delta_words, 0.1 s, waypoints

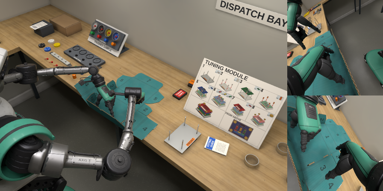R -54 926 910, 0 100 0, 8 0 100, 70, tips 15 -12 123, 15 101 125, 6 44 74, -10 40 66, -22 39 60. L -212 983 945, -13 98 -16, -80 -1 60, 71, tips 15 12 123, 16 -105 124, 6 -43 74, -10 -41 66, -22 -39 60. Base. Camera 1886, 0 68 73, 100 0 0

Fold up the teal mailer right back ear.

R up 1 cw 1 open 1t500501500i500504499m500500500r500500501l500499500 L left 18 down 6 near 18 cw 5 close 1t500500500i499499500m500500500r500501500l501500499 B500499500
